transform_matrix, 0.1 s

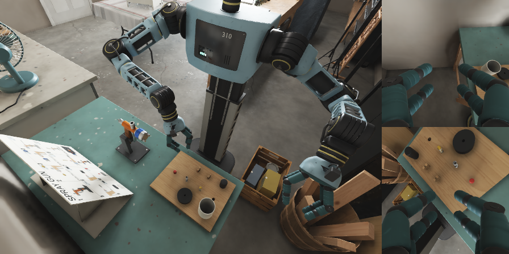R 378 33 948, 5 44 -90, 69 -67 -28, 26, tips 19 -22 131, 19 21 131, -19 21 131, -19 -21 131. L 442 441 1091, 70 -6 -71, -9 -100 0, 39, tips 19 28 131, 19 -27 131, -19 -27 131, -19 27 131. Base. Camera 732 281 1559, -56 -34 -75, -56 83 4
right matrix: 0.722 0.690 0.052 0.378 0.605 -0.666 0.437 0.033 0.336 -0.284 -0.898 0.948; gripper: 0.026; thumb: 0.019 -0.022 0.131; index: 0.019 0.021 0.131; middle: -0.019 0.021 0.131; ring: -0.019 -0.021 0.131
left matrix: 0.706 -0.085 0.703 0.442 -0.062 -0.996 -0.059 0.441 0.706 -0.002 -0.708 1.091; gripper: 0.039; thumb: 0.019 0.028 0.131; index: 0.019 -0.027 0.131; middle: -0.019 -0.027 0.131; ring: -0.019 0.027 0.131
base: 0.000 0.000 0.000

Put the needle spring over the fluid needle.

right matrix: 0.340 0.938 0.072 0.422 0.788 -0.326 0.523 0.084 0.514 -0.121 -0.849 0.925; gripper: 0.027; middle: -0.019 0.022 0.131
left matrix: 0.705 -0.086 0.704 0.442 -0.062 -0.996 -0.060 0.441 0.706 -0.001 -0.708 1.091; index: 0.019 -0.028 0.131
